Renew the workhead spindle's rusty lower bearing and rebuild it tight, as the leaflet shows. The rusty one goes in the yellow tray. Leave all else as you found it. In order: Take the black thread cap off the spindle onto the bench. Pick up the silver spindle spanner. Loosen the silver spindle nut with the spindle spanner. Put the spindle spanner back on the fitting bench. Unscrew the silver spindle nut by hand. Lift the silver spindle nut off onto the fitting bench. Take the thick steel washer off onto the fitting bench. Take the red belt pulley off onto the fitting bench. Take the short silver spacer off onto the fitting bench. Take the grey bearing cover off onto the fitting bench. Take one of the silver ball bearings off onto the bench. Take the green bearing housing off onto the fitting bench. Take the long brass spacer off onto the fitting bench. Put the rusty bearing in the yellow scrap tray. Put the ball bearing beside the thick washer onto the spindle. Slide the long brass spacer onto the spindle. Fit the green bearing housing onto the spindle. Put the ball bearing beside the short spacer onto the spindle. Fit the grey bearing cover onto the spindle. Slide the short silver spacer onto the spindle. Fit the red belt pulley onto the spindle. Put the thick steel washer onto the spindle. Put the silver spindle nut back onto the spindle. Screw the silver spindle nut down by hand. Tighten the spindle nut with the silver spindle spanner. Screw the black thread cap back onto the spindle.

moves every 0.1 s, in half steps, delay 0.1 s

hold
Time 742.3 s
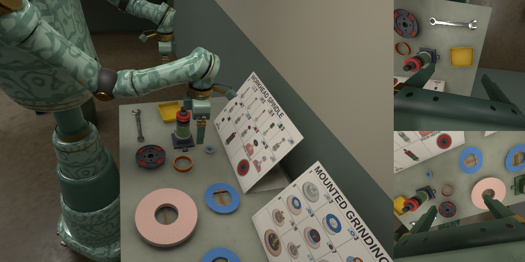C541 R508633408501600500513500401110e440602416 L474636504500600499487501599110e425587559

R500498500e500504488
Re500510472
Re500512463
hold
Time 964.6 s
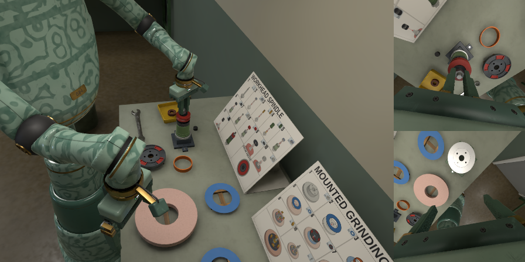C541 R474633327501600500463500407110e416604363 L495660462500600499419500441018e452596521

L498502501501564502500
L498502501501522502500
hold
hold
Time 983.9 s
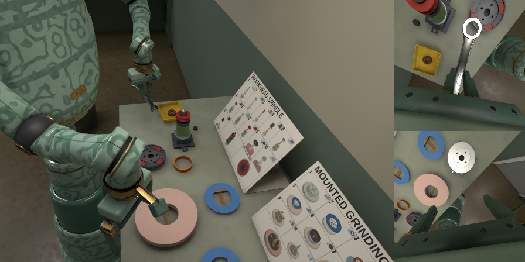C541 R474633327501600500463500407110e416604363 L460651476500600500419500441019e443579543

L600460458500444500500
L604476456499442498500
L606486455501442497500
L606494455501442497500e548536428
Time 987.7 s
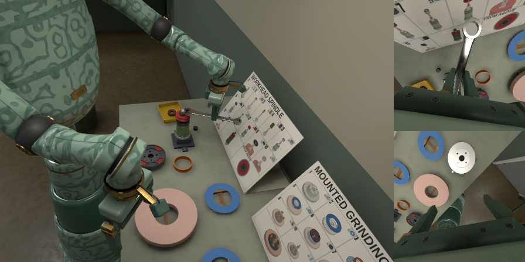C541 R474633327500600500463500407110e416604363 L526660457500600499480499402019e469593503

L490498515500484500500
L491498505
L488498495501502502500
L485498490501506502500
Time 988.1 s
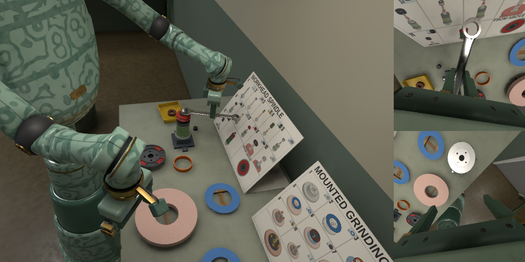C541 R474633327500600500463500407110e416604363 L523659459500600499486499401019e468593505

L491498492
L495498496
hold
hold
L495500491500506500500
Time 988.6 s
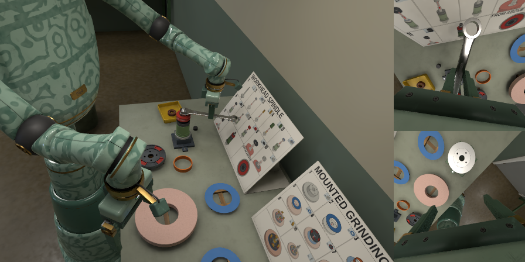C541 R474633327500600500463500407110e416604363 L523659458500600500484500401019e468594505

L493500483500514500500
L493500481500516500500e497508488
L491500480498518501500
L491500480498518501500
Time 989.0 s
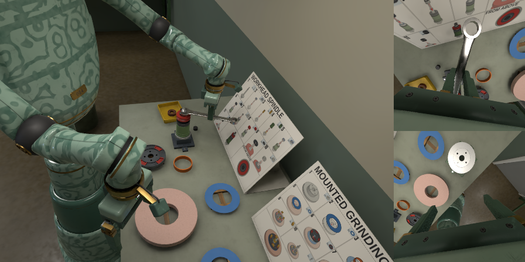C541 R474633328500600500463500407110e416604363 L522659455500600500474500404019e468595503

L490500478498520501500
L490500478498520501500
L488500479498518501500
L488500479498518501500
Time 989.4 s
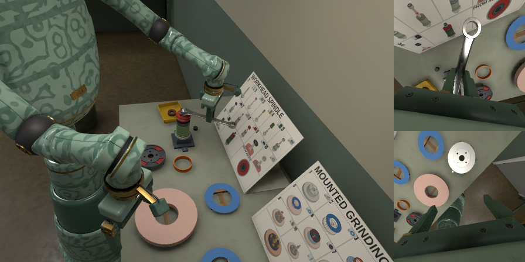C541 R474633328500600500463500407110e416604363 L521659452500600500461500408019e468595501

L487500477498520501500
L485498478498520501500
L486498480498518501500
L489500485499512503500
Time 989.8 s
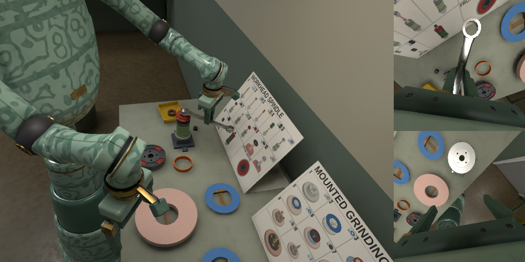C541 R474633328500600500463500407110e416604363 L520659449500600500449500414019e468595500

hold
hold
hold
L496498498498494501500
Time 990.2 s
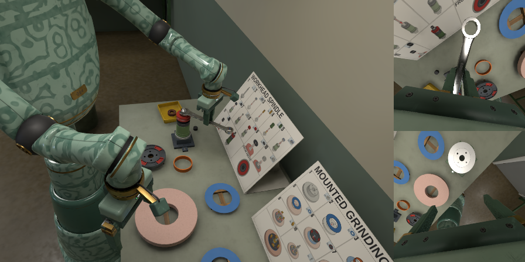C541 R474633328500600500463500407110e416604363 L519659448500600501447501415019e468595500

L501498506498486501500
L507498508498484501500
L513498506498486501500
L521498500500490500500
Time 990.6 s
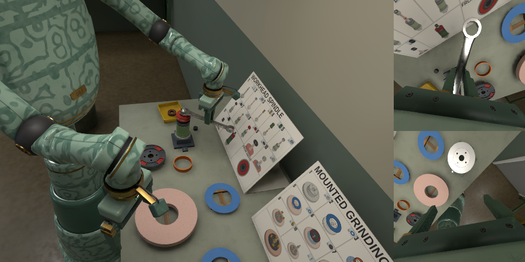C541 R474633327501600500463500407110e416604363 L521659450500600500455499411019e469595500

L525498495
L532496491
L539490491499504498500
L529470495500532500500
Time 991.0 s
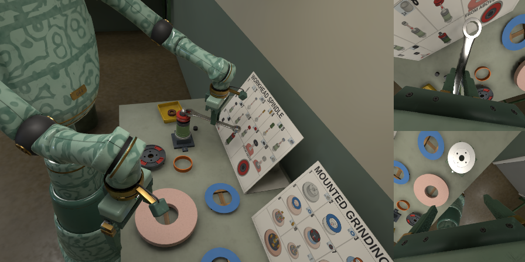C541 R474633327500600500463500407110e416604363 L528659449500600500455500411019e472593494

L510452501500562500500
L468448516498570501500
L426456531498564501500
L402470538501548502500
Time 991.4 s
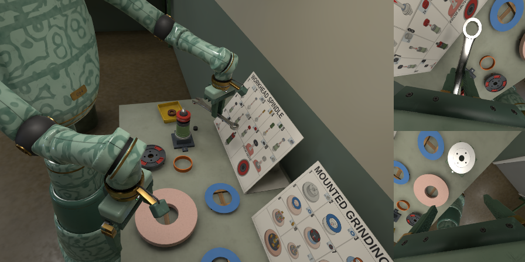C541 R474633327500600500463500407110e416604363 L522649452501600499419500442019e471590505

L394480541502532503500
L393488539500522504500e454490580
L394494541499516503500
L392496542501510502500
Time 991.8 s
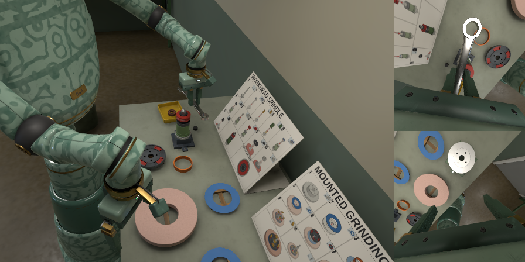C541 R474633327500600500463500407110e416604363 L500646461501600499409500459019e461588523

L392498542502508503500
L392504542500506504500
L394510541499504503500
L396520540501504502500e453474550
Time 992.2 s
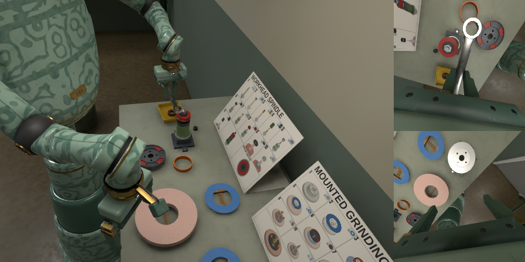C541 R474633327500600500463500407110e416604363 L476647470500600500407500464019e451580537

L398532539501504502500
L405548536501504502500
L415560533500504500500
L430574527500504500500
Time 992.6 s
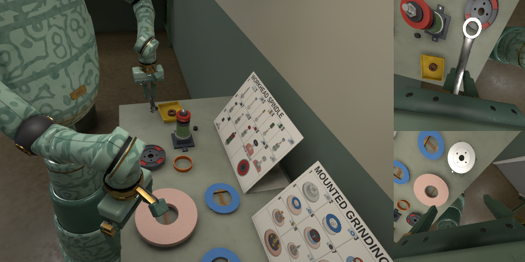C541 R474633327501600500463500407110e416604363 L456658478500600500406500467019e442577545

L441586522
L454596517498502501500
L468602512e460546479
L479600508e465552472
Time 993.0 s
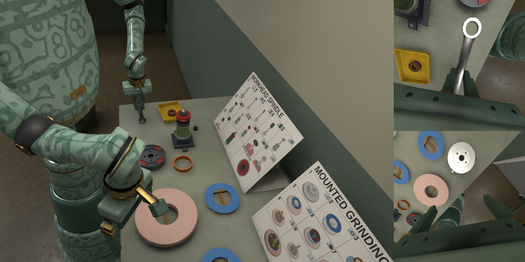C541 R474633327501600500463500407110e416604363 L446679482499600499405499469019e433585542

L489592504502500499500e475550468
L497574502e485540470
L498556501e490528475
L500538500e494520482
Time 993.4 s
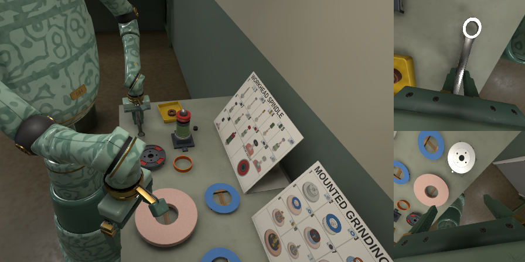C541 R474633327501600500463500407110e416604363 L444697482500600500405500469019e429595536

L500524500e496514489
L500510500
hold
hold
L500500500
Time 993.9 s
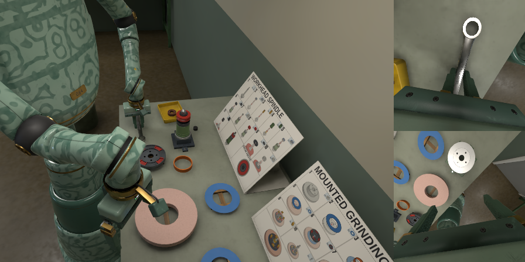C541 R474633327501600500463500407110e416604363 L444700482500600500405500469019e429596534

L500500500500500500515
hold
hold
hold
L500496500
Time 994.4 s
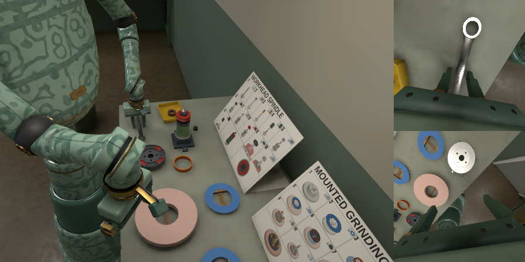C541 R474633327501600500463500407110e416604363 L444700482500600500405500469034e429596534

L500472500
L505446504500498500500
L523432516500486500500
L547428529500472500500
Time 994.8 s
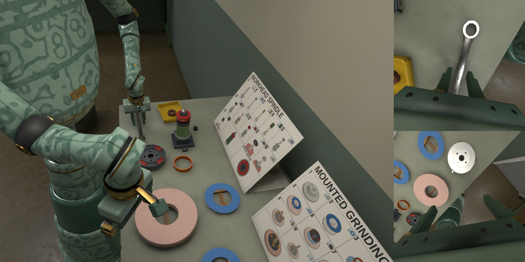C541 R474633327501600500463500407110e416604363 L445692483500600500406500467034e431590539

L568446542501458502500
L584472553501448502500
L592488555500444500500e520472511
L594496554500442500500e515486503
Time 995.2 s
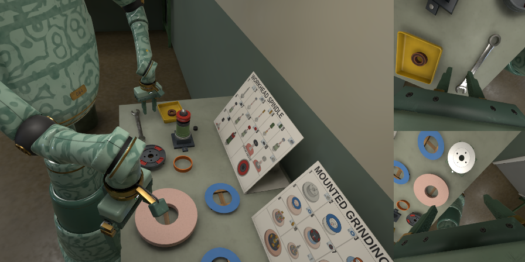C541 R474633327500600500463500407110e416604363 L461683493499600500422499437034e437581544

L597498548502436499500
L600500537502430499500
L603500514501420497500
L604498488501410497500
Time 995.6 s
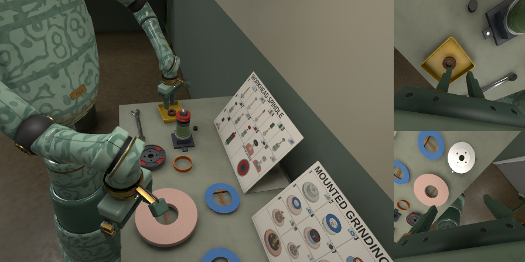C541 R474633327501600500463500407110e416604363 L483683502499600500464499407034e442584540

L593498458502406499500
L579502433502406499500
L565508425503414498500
L552516431503428498500
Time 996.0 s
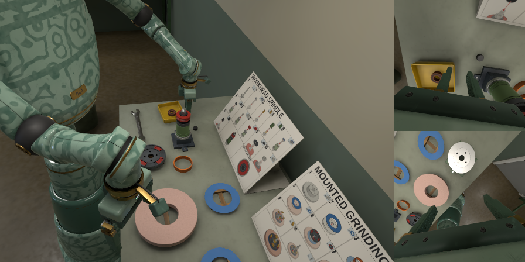C541 R474633327500600500463500407110e416604363 L503683492499600499534499406034e450595525

L533524453501454497500
L516528477501478497500
L505518493
hold
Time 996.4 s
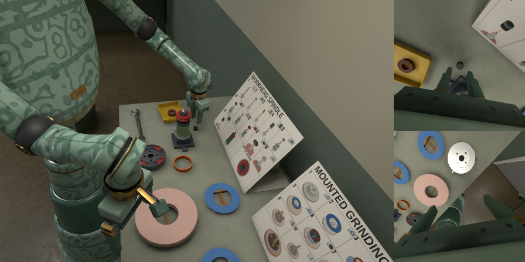C541 R474633327500600500463500407110e416604363 L509688483499600499561500421034e453600515

hold
hold
hold
L500518500
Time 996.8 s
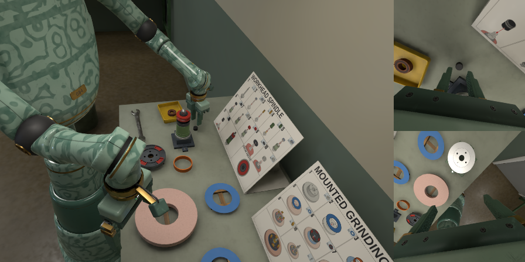C541 R474633327500600500463500407110e416604363 L509688483500600500561500420034e453600515

L498536501
L500538500
L500532500
L498526501
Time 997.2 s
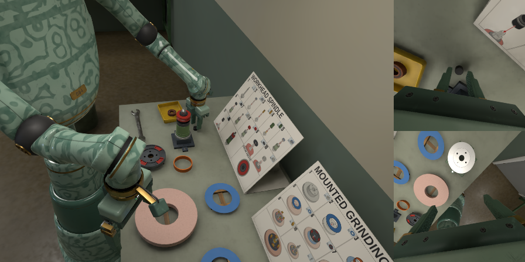C541 R474633327500600500463500407110e416604363 L509696483500600500560500420034e454602510

L498522501
L500512500
hold
hold
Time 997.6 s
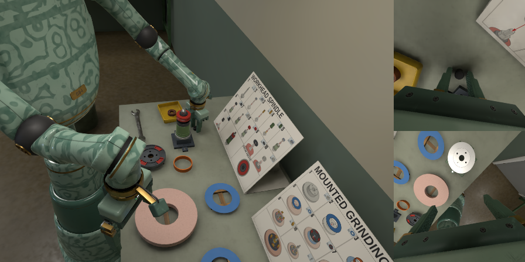C541 R474633327500600500463500407110e416604363 L509699483500600500560500420034e454603507

L498498501500500500466
hold
hold
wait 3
L500474500
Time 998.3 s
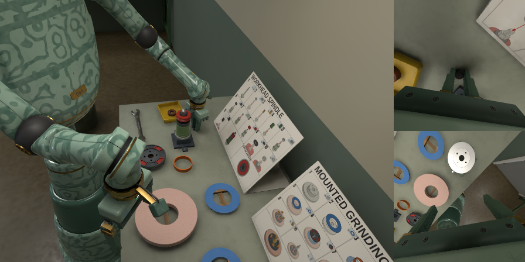C541 R474633327500600500463500407110e416604363 L509699483500600500560500420020e454603508

L499446498
L497424499
L496408498
L495400496501500502500e498470548
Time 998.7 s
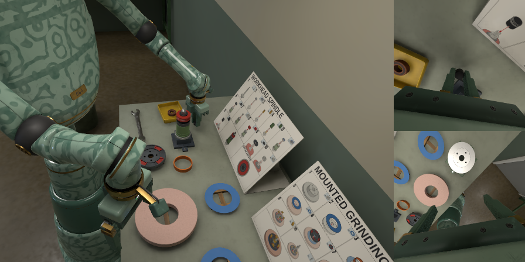C541 R474633327500600500463500407110e416604363 L509686483501600500560499420020e452598519

L493398492e501470541
L490398487
L487402482
L477414467
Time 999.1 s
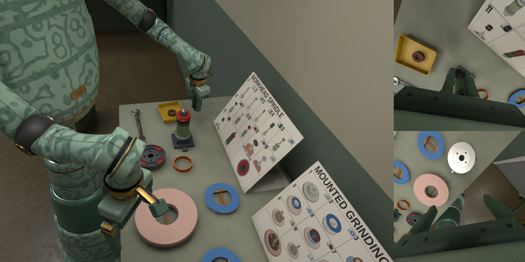C541 R474633327500600500463500407110e416604363 L507664480501600500561499420020e453591527

L467430452
L459458438
L455486434
L463498445
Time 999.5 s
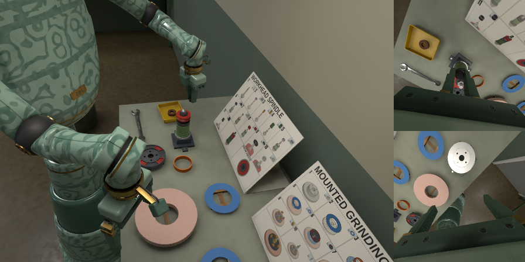C541 R474633327500600500463500407110e416604363 L500651469500600500560500420020e455590526

L474500462
L486500480
hold
hold
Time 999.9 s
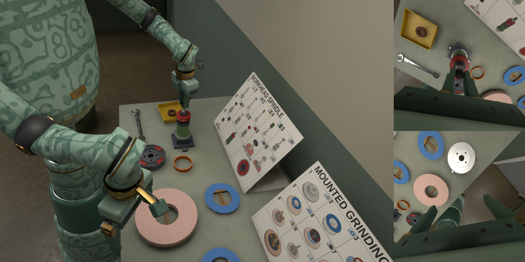C541 R474633327500600500463500407110e416604363 L495651462500600500560500420020e456592523

hold
hold
L498508501
L498516501
L498518501
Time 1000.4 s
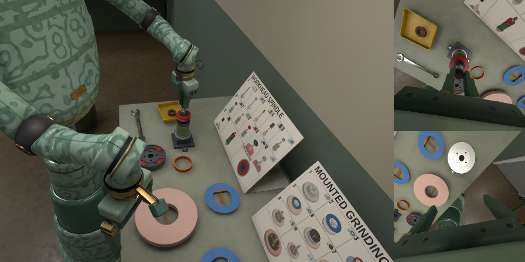C541 R474633327500600500463500407110e416604363 L495653462500600500561500420020e455593523

L500514500499500498500
L500508500
hold
hold
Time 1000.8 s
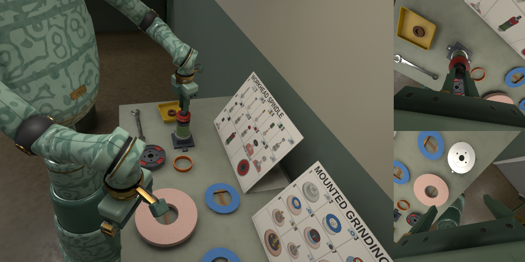C541 R474633327500600500463500407110e416604363 L495656462500600500561500420020e455594523

L500504500e493508495
L498510501e493510495
L500512500
L500512500
